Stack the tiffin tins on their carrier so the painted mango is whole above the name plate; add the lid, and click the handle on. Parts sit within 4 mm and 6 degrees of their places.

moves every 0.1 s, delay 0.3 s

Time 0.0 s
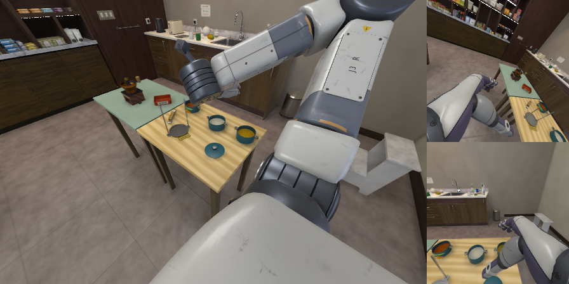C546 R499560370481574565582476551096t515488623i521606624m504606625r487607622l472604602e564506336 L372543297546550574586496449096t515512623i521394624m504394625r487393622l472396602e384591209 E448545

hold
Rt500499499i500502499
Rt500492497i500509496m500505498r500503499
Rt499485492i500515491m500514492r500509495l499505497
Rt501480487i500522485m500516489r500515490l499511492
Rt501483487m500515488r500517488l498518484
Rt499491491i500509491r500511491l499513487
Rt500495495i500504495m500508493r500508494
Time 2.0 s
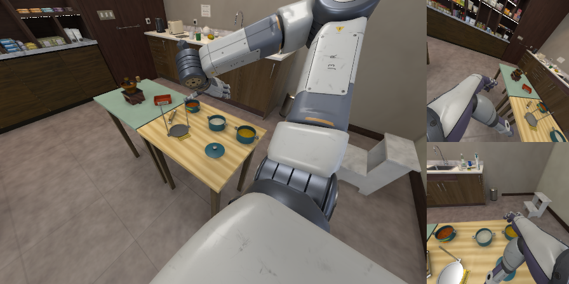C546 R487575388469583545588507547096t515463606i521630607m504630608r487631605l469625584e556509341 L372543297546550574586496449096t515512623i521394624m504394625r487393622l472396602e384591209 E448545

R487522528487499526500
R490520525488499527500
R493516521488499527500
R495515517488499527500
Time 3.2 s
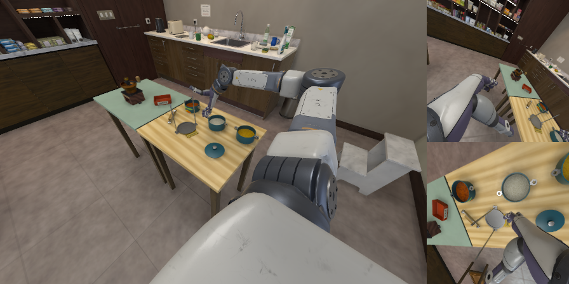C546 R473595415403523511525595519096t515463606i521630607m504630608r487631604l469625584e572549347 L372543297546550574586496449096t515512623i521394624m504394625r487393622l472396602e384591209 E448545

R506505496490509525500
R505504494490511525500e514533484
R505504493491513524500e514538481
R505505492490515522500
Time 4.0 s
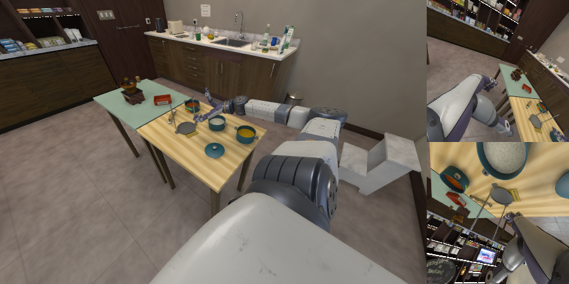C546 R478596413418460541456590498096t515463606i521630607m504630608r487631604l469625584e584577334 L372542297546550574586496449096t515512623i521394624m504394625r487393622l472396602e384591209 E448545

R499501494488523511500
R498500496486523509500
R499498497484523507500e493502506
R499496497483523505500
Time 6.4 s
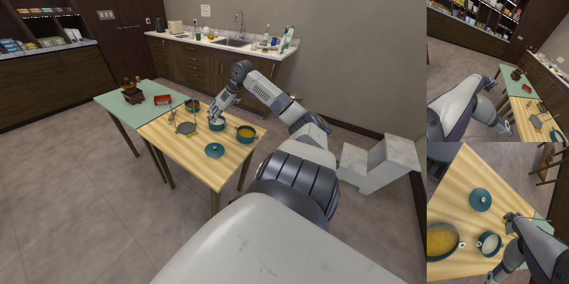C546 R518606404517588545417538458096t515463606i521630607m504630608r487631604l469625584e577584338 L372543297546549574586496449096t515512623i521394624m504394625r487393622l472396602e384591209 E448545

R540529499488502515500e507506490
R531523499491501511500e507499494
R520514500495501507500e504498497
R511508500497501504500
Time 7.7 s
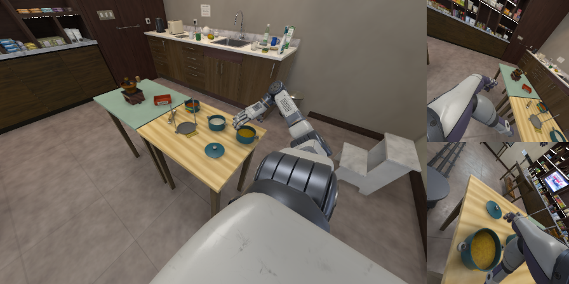C546 R544627402487598513410493457096t515465608i521627610m504628611r487628607l470623585e579592331 L372542297546549574586496449096t515512623i521394624m504394625r487393622l472396602e384591209 E448545

R500520500t500503502m500495504r500495504l501495505
R500515500t500503503i500495504m500495504r500495504l501496504
R500509500t500503502i500495503m500495503r500495504l500496504
R500505500t500503502i500495504m500495504r500494504l500495504
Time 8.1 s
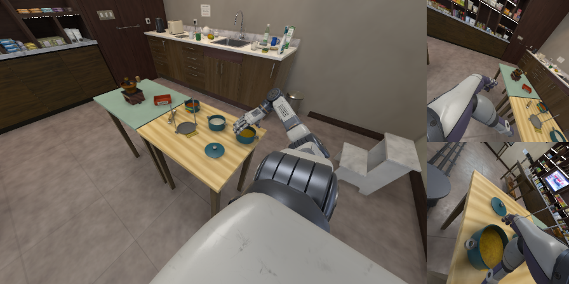C546 R544635402487598513410493457096t515469611i521621614m504622615r487622612l471619591e578595330 L372542297546550574586496449096t515512623i521394624m504394625r487393622l472396602e384591209 E448545

Rt500503501i500495503m500495503r500494504l500495504
Rt500504502i500495503m500495503r500493503l500495504
Rt500505503i500493504m500494503r500494503l500495504
Rt500504503i500499500m500495503r500494502
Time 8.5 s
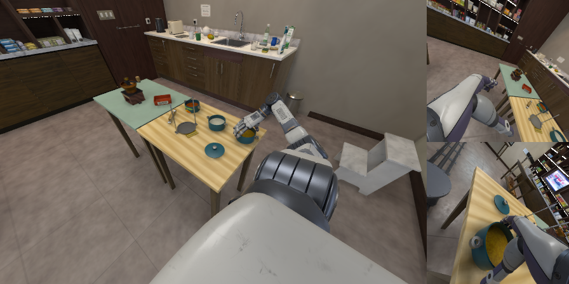C546 R544639401487598513410493457096t515473615i521616618m504616620r488616617l472613596e577596330 L372542297546550574586496449096t515512623i521394624m504394625r487393622l472396602e384591209 E448545

R500500500t500504503m500495503l500493504
Rt500504502m500495501r500496501
Rt500504502m500495500r500494500
Rt500501500i500502499m500500501l500501500
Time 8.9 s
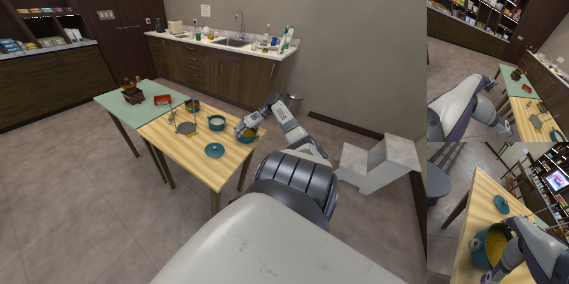C546 R544639402487598513410493457096t515479618i521611622m504609624r488608621l472607601e577596330 L372542297546549574586496449096t515512623i521394624m504394625r487393622l472396602e384591209 E448545

Rt500508503i500498501m500498501r500501500
Rt499516504i500493502m500495501r500503500
Rt500524505i500489504m500493501r500502501
Rt500520504m500491501r500496501
Rt500516503i499491503m500487501r501491502
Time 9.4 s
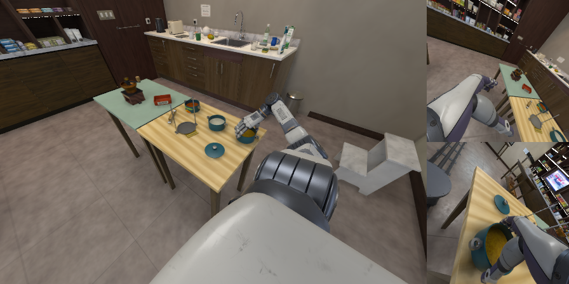C546 R544639401487598513410494457096t516482620i521612620m504607625r487603621l472603603e577596330 L372542297546549574586496449096t515512623i521394624m504394625r487393622l472396602e384591209 E448545

Rr501492502
R500497500r501492502
R499491501500501501500t498516503
R494483505500504501500
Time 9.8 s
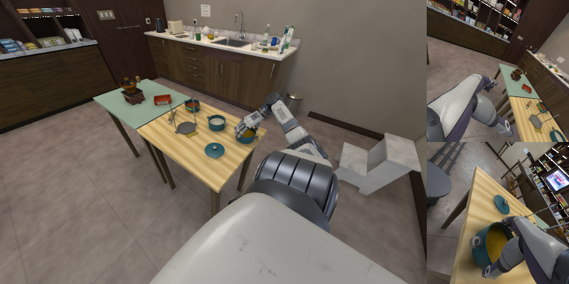C546 R544639402487598513410494457096t516489622i521610621m503608625r487606621l472603603e578596330 L372542297546549574586496449096t515512623i521394624m504394625r487393622l472396602e384591209 E448545

R488476510500508500500
R481470516500512500500
R475465520500516500500t496516503i500491503m501488502r501494501
R470462523500519500500
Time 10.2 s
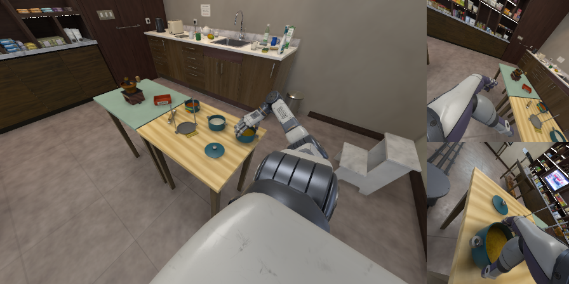C546 R543635402487598513408493460096t517488622i521609621m503608625r487605622l472603603e577595330 L372542297546550574586496449096t515512623i521394624m504394625r487393622l472396602e384591209 E448545

R466460525500520500500e494485514
R464460526500521501500e494482516
R464462526501521501500
R464464524501521500500
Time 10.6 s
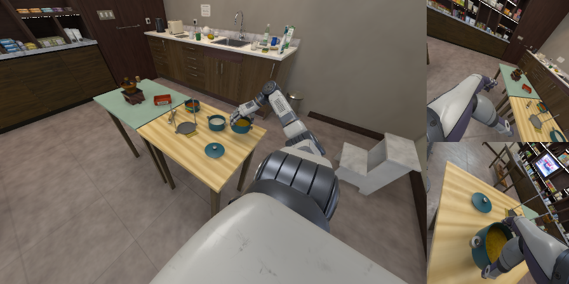C546 R535624409490598515403494478096t516488622i521609621m503608625r487605622l472603603e576593334 L372542297546550574586496449096t515512623i521394624m504394625r487393622l472396602e384591209 E448545

R464465522501521500500t496515502m501486501r502492502
R464466519500521500500
R463466515500522501500
R464467511501522501500
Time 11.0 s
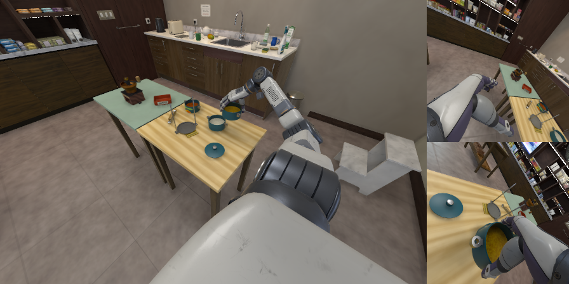C546 R521609420495598517400494506096t516488623i521610621m504609625r487606621l472603603e573585340 L372542297545550574586496449096t515512623i521394624m504394625r487393622l472396602e384591209 E448545

R463468508501521501500
R463469504501521500500t494513502i499488504r502491502
R463471501500521500500
R462475498500521500500
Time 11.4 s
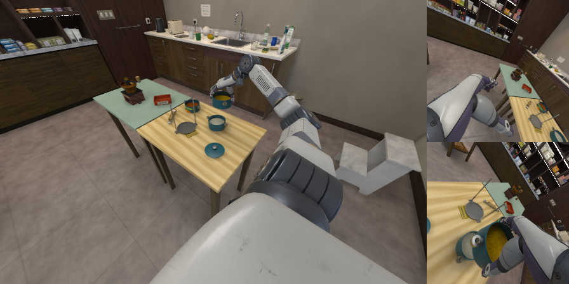C546 R507596426500598518407493535096t516490623i522611621m504610625r487607621l472603603e570576346 L372542297545550574586496449096t515512623i521394624m504394625r487393622l472396602e384591209 E448545

R461478497500521501500
R459482495501522501500
R459487495501522500500t496513502m501485502
R458492495500522500500
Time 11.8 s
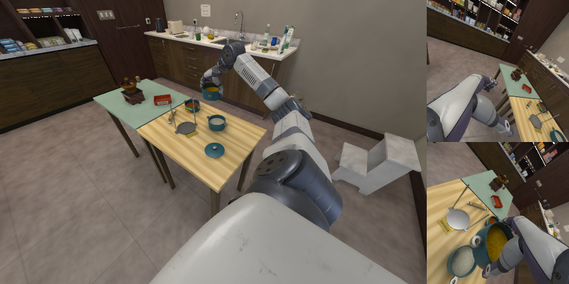C546 R493585427505598517420494560096t515488623i522611621m504609625r487607621l472603603e561572351 L372542297545550574586496449096t515512623i521394624m504394625r487393622l472396602e384591209 E448545

R458497496500521500500
R458502497500521500500
R459506498501521500500
R462508500501520500500t497512502i498488504
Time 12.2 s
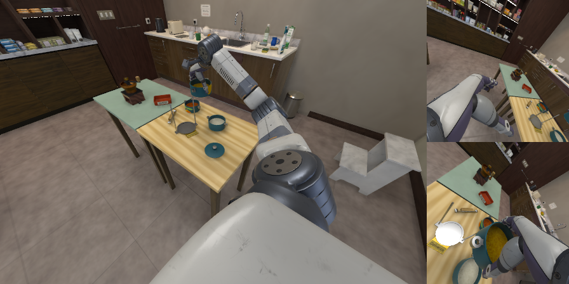C546 R475579425510598515445493583096t515488623i522610621m504609625r487607621l472603603e539575357 L372542297545550574586496449096t515512623i521394624m504394625r487393622l472396602e384591209 E448545

R467509500500518500500
R474508501500515500500
R481506500501511500500
R488504500501506499500
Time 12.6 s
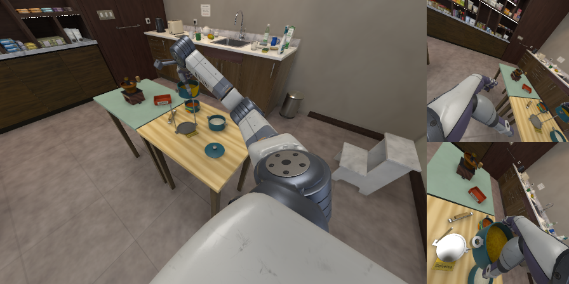C546 R461581424514598512467493594096t515488623i522610621m504609625r487607621l472603603e524576358 L372542297545550574586496449096t515512623i521394624m504394625r487393622l472396602e384591209 E448545

R494502500500503499500t498513502m501484502
hold
R500500500
hold
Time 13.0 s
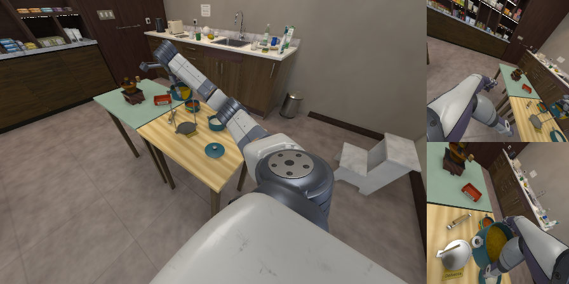C546 R452584424516598510483493598096t515488623i521611621m504609625r487606621l472603603e512575357 L372542297546550574586496449096t515512623i521394624m504394625r487393622l472396602e384591209 E448545

hold
R499506500500500501500
R498514499
R498520499499500501500
R498522500
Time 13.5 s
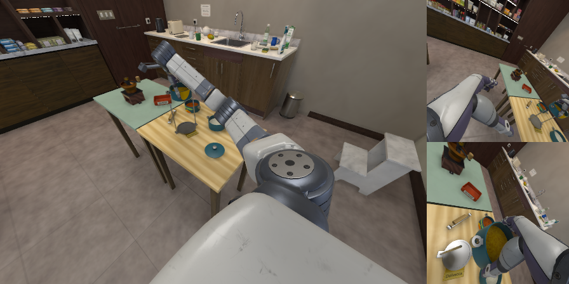C546 R452584424516598510484493598096t516488623i521611621m504609625r487606621l472603603e512575357 L372542297546550574586496449096t515512623i521394624m504394625r487393622l472396602e384591209 E448545

R499521500
R499520499
R500516499500499500500
R500514500
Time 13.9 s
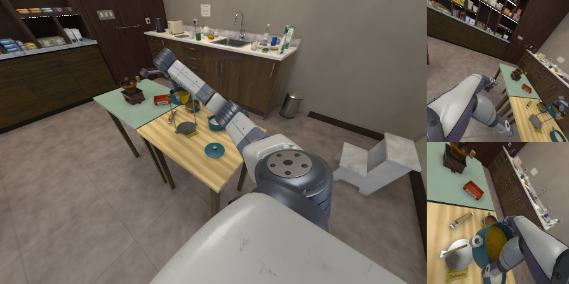C546 R451591424515598509484493598096t516488623i521611621m504609625r487606621l472603603e513578356 L372542297546550574586496449096t515512623i521394624m504394625r487393622l472396602e384591209 E448545

R500513500
R500514500
R500516500
R500519500
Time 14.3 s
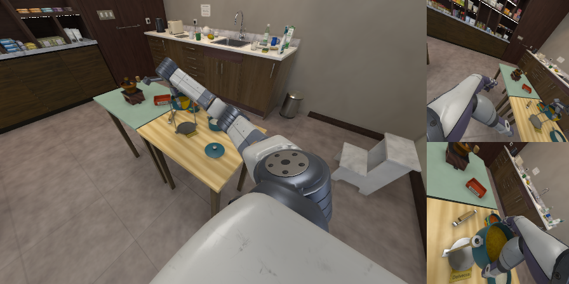C546 R451598424515598509483494598096t516488623i521611621m504609625r487606621l472603603e514582355 L372542297546550574586496449096t515512623i521394624m504394625r487393622l472396602e384591209 E448545

R500525500
R500530500
R500537500
R500541499e505513495
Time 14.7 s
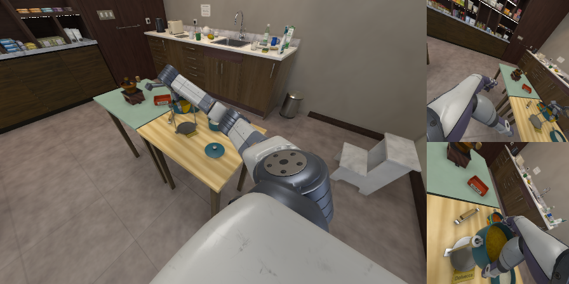C546 R451605424515598509483494598096t516488623i521611621m504609625r487606621l472603603e515585354 L372542297546550574586496449096t515512623i521394624m504394625r487393622l472396602e384591209 E448545

R500542499
R500540500
R500535500
R500528500t495513502i498487504r502492502
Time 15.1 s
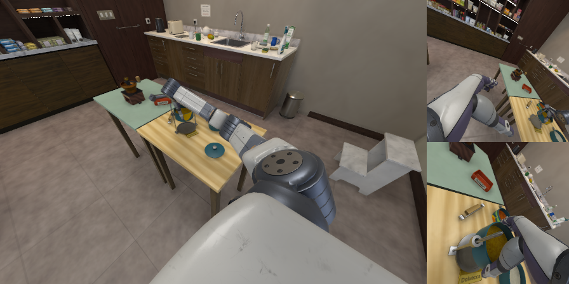C546 R451619424515598509483494598096t517488623i521611621m504609625r487606621l472603603e517590352 L372542297546550574586496449096t515512623i521394624m504394625r487393622l472396602e384591209 E448545

R500521500
R500515499
R500510499
R500506500
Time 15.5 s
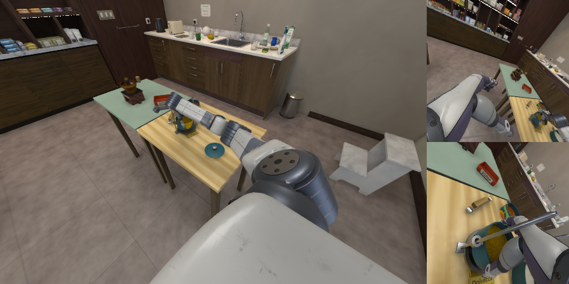C546 R451634424515598509483494598096t516488623i521611621m504609625r487606621l472603603e517595349 L372543297546550574586496449096t515512623i521394624m504394625r487393622l472396602e384591209 E448545

hold
hold
hold
Rt497509502i498490503m501488502r502494502
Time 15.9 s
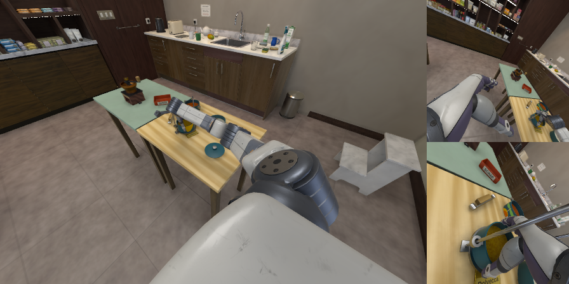C546 R451638424515598509483494598096t516488623i521611621m504609625r487606621l472603603e517596349 L372543297546549574586496449096t515512623i521394624m504394625r487393622l472396602e384591209 E448545

Rt499503501i499497501m500496501r501498501
Rt500499500i500501499m500501499r500501500l500501499
R501500500t500498500i500503498m500503498r500503498l500503498
R500493500t500498500i500505497m500505497r500504498l500505496
R500484500t500490495i500517487m500515490r500516489l499514489
R500471501t500478483m500521482r501520485l498516486
R500461500t501479483m500515487r501514489
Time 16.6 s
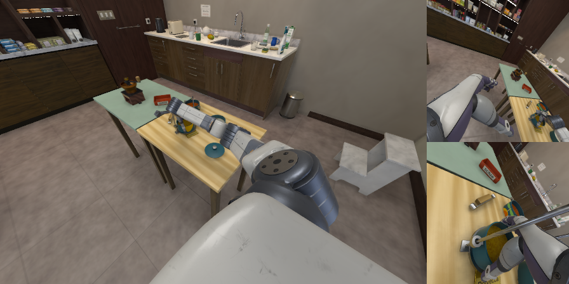C546 R451638424515598509483494598096t516483621i521613619m504612624r487609620l472605602e517596349 L372543297546549574586496449096t515512623i521394624m504394625r487393622l472396602e384591209 E448545

R500451500t500487489m500506493r500508493l498508491
R500444500t498490491r500504497
R500440500e496475511
R500440500r500501499l500501499
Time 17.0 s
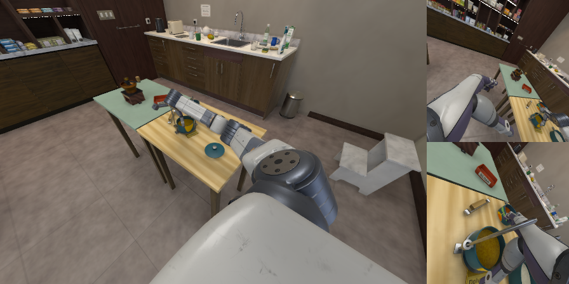C546 R451626424515598509483494598096t517469612i521629607m504631608r488628607l470621588e517594350 L372543297546550574586496449096t515512623i521394624m504394625r487393622l472396602e384591209 E448545

R500443500
R500447500
R500460500
R500473500
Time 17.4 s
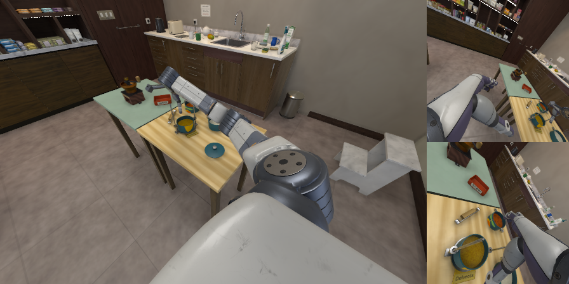C546 R451602424515598509483493598096t515463606i521630607m504631608r488631605l469625584e516585354 L372542297546549574586496449096t515512623i521394624m504394625r487393622l472396602e384591209 E448545

R500487500
hold
hold
hold
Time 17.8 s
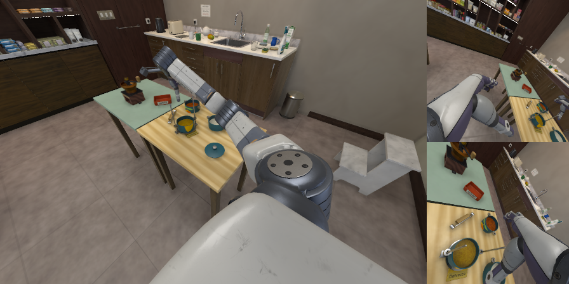C546 R451588424515598509483494598096t515463606i521630607m504631608r488631604l469625584e512577356 L372542297546549574586496449096t515512623i521394624m504394625r487393622l472396602e384591209 E448545

B500499503
B500494514
B500487529
B500480544
B499475556
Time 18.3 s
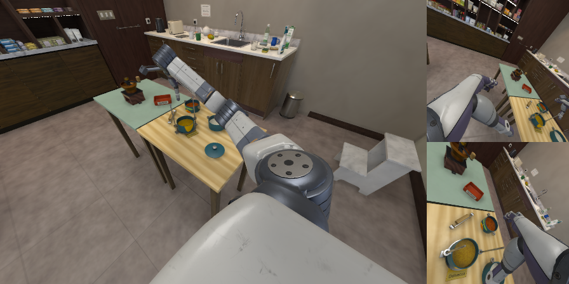C546 R451587424515598509483494598096t515463606i521630607m504631608r488631604l469625584e511577357 L372542297546549574586496449096t515512623i521394624m504394625r487393622l472396602e384591209 E448545

B498471566
B496468572
B494467576
B493467575
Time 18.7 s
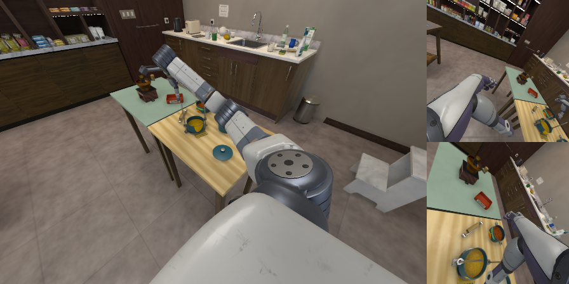C546 R451587424515598509483494598096t515463606i521630607m504631608r488631604l469625584e510577357 L372543297546550574586496449096t515512623i521394624m504394625r487393622l472396602e385591207 E448545

B492470571
B490473564
B491478554
B493484541
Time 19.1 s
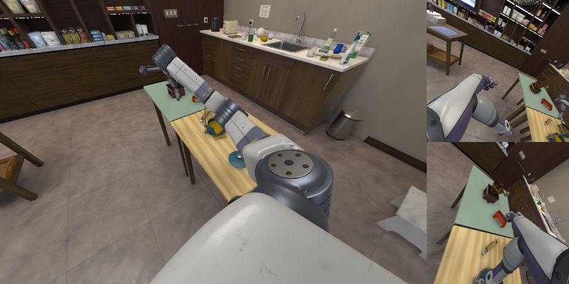C546 R451587424515598509483494598096t515463606i521630607m504631608r488631604l469625584e510577357 L372542297545549574586496449096t515512623i521394624m504394625r487393622l472396602e385591207 E448545

B495490526
B498496511
hold
hold
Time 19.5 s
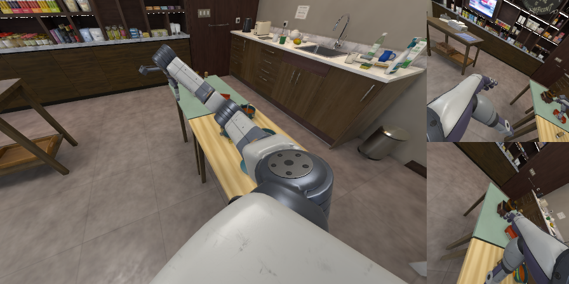C546 R451587424515598509483494598096t515463606i521630607m504631608r488631604l469625584e512577356 L372542297545549574586497449096t515512623i521394624m504394625r487393622l472396602e383591209 E448545

hold
hold
hold
hold
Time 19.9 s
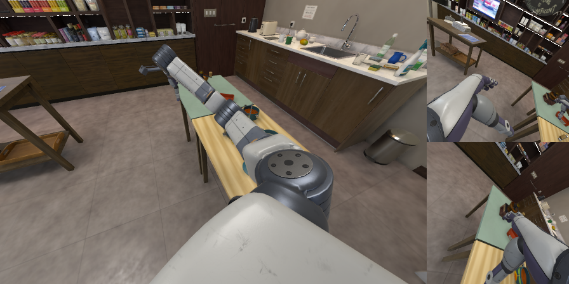C546 R451587424515598509483494598096t515463606i521630607m504631608r488631604l469625584e512577356 L372543297546550574586496449096t515512623i521394624m504394625r487393622l472396602e384591209 E448545

hold
R503503497500497500500
R507505492500493500500
R512509487500488500500
R516512483500484500500
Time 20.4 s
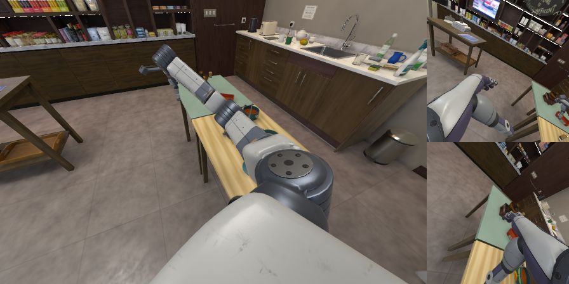C546 R451587424515598509483494598096t515463606i521630607m504631608r488631604l469625584e512577356 L372542297546550574586496449096t515512623i521394624m504394625r487393622l472396602e384591209 E448545

R520514480500481500500
R521514479500479500500
R522514478499479500500
R523514478499479500500
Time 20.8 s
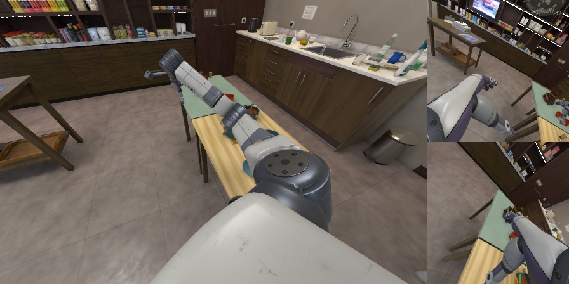C546 R455590420514598511469493595096t515463606i521630607m504631608r488631604l469625584e522581356 L372542297546549574586496449096t515512623i521394624m504394625r487393622l472396602e384591209 E448545

R524513479499480500500
R525512479499480500500
R527512478499480500500
R527512479500480501500
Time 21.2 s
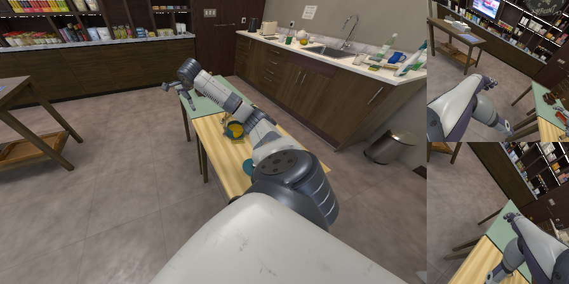C546 R463596411510598515443494582096t515463606i521630607m504631608r488631604l469625584e541585354 L372542297546549574586496449096t515512623i521394624m504394625r487393622l472396602e384591209 E448545

R522509483500484501500e545472488
R517506488499488500500e534470491
R514505491499491500500e526466493
R513506492499492500500e523470492
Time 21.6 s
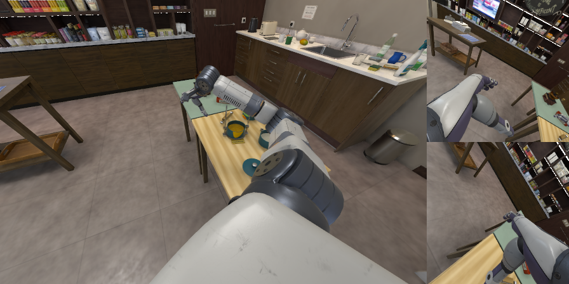C546 R473601403506598517423493563096t515463606i521630607m504631608r488631604l469625584e562580349 L372542297546549574586496449096t515512623i521394624m504394625r487393622l472396602e384591209 E448545

R513505491500491500500e518484491
R517506488500489500500e515515486
R523508486500487500500
R530510485499485500500
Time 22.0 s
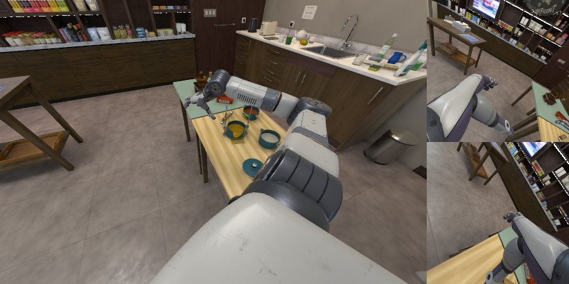C546 R480603398503598517414494550096t515463606i521630607m504631608r488631604l469625584e575566344 L372543297546549574586496449096t515512623i521394624m504394625r487393622l472396602e384591209 E448545

R536510484500482500500
R543511482500481500500
R549512481500480499500
R553512483500480499500
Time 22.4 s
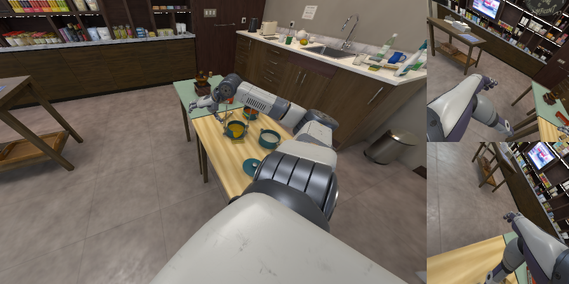C546 R488606393500598518407493536096t515463606i521630607m504631608r488631604l469625584e579579338 L372542297546549574586496449096t515512623i521394624m504394625r487393622l472396602e384591209 E448545

R555513486500481499500
R557513489499483499500
R557512492499486499500
R558512496499488500500e510504480
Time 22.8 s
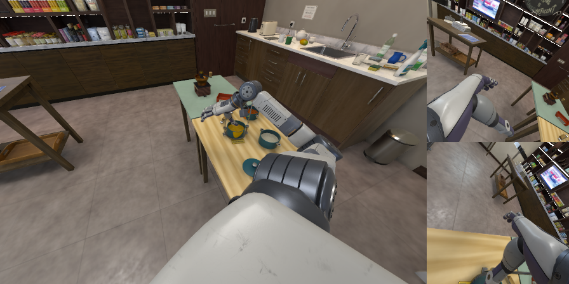C546 R508611386494598518400493507096t515463606i521630607m504631608r488631604l469625584e586596321 L372542297546549574586496449096t515512623i521394624m504394625r487393622l472396602e384591209 E448545

R559513499500490500500
R559513502500492499500
R558512506500494499500
R557512509499495499500
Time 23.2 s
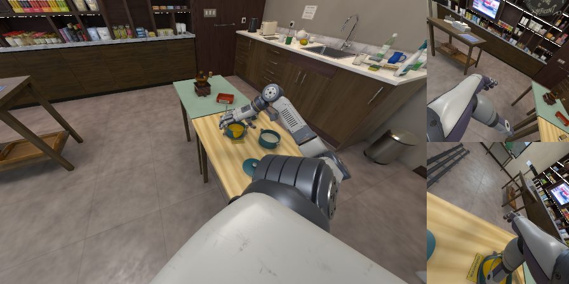C546 R528615383491598516401493490096t515463606i521630607m504631608r488631604l469625584e588599314 L372542297546549574586496449096t515512623i521394624m504394625r487393622l472396602e384591209 E448545

R557513512
R554512513500498499500
R548511513
R539509512500499499500
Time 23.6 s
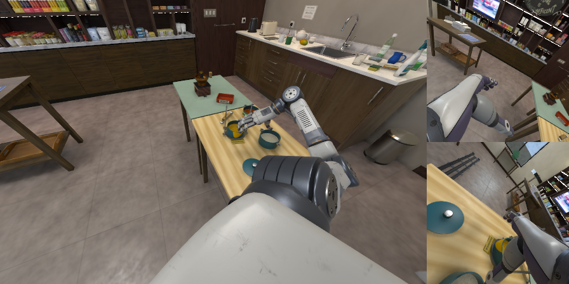C546 R554620385489598516402492480096t515463606i521630607m504631608r488631604l469625584e592597310 L372542297546549574586496449096t515512623i521394624m504394625r487393622l472396602e384591209 E448545

R528507510
R519505508
R510503505
R505501502
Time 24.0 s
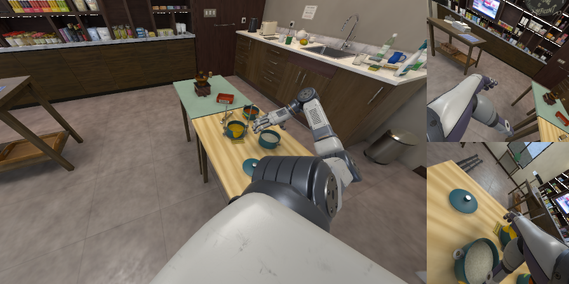C546 R570624389489598516403492478096t515463606i521630607m504631608r488631604l469625584e592594313 L372542297546549574586496449096t515512623i521394624m504394625r487393622l472396602e384591209 E448545

hold
hold
hold
R500507501t500505505i500495505m500495505r500495504l501497504
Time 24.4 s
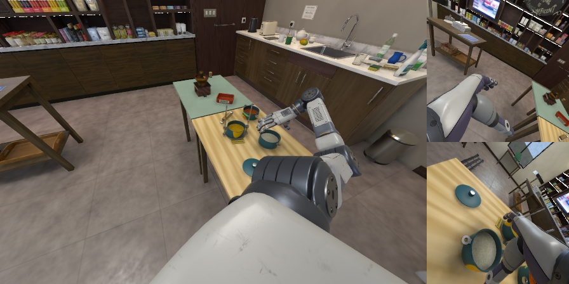C546 R576625391489598515403493478096t515463606i521630607m504631608r488631604l469625584e592592315 L372542297546550574586496449096t515512623i521394624m504394625r487393622l472396602e384591209 E448545

R500514502
R500521502i500495504m500495504r500495504l501497504e499502499
R500524502t500503502i500494504m500494504r500496504l502496505
R501523501t500503502i500495504m500494504r500496504l502495505
R500519501t500503502m500495504r500496504l501496504
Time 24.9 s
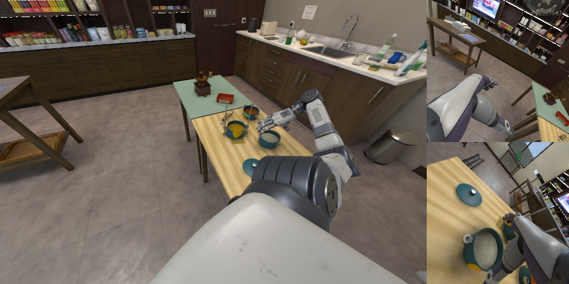C546 R576628391490598515403493478096t515467610i521626610m504627612r488627607l470623586e592593315 L372542297546549574586496449096t515512623i521394624m504394625r487393622l472396602e384591209 E448545

R500514500t500503502i500496503m500495504r500495504l500496504
R500510500t500503502i500495504m500495504r500494504l500496504
Rt500503502i500495504m500495504r500494504l500496504
Rt500503502i500495503m500495503r500494504l500495504
